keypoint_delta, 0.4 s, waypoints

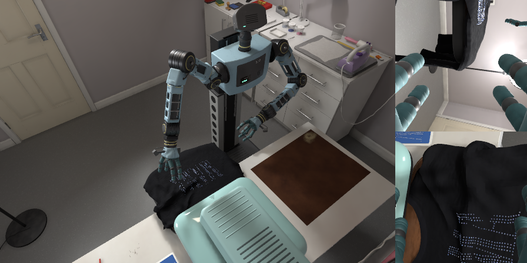R -211 1030 661, -11 79 -60, -63 42 66, 112, tips 18 -66 131, 19 66 131, -19 66 132, -19 -66 131. L 176 1148 990, -80 25 -55, -20 -97 -14, 70, tips 19 43 131, 19 -43 131, -19 -42 131, -19 42 131. Camera 1991, -6 74 67, 100 7 0

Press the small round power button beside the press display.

R542481518561463504517479430t500501501i500500500m500500500r500501500 L548447522529516461536520479t500500500i500500500m500500500r500500500
